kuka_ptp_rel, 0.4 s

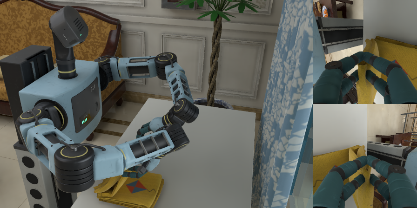R joints 99 41 -102 99 -46 107 61, 326 -157 947, -71 -1 -70, -70 0 71, 0, tips 19 -1 131, 19 8 133, -19 12 131, -19 -6 130. L joints 99 15 -102 85 -39 98 68, 324 8 947, -71 -1 -71, 71 0 -71, 0, tips 19 2 131, 19 -6 132, -19 -12 132, -19 6 131. Torso joints 621. Base. Camera 646 -902 1623, -25 84 -47, 96 28 0

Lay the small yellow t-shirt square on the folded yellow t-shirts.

R: PTP_REL {A1 -2.26, A2 -2.97, A3 -0.64, A4 -6.14, A5 -2.35, A6 0.43, A7 -3.60}
L: PTP_REL {A1 -2.37, A2 -2.39, A3 -1.18, A4 -6.58, A5 -2.04, A6 1.55, A7 -3.99}
L: GRIP(0.3)
